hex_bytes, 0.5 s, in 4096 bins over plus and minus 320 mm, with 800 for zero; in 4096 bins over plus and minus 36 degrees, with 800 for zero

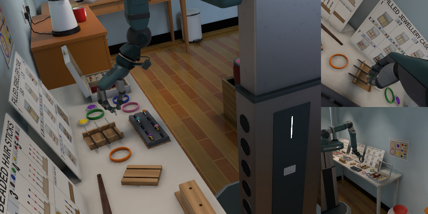R -218 508 983, -3 100 -1, -95 -4 -31, 7, tips 15 36 124, 24 57 125, 6 59 125. Base. Camera 615, -7 47 88, 99 14 0

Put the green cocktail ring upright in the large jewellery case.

800800800800800800F5B800800800800800800800800800AE08007FB
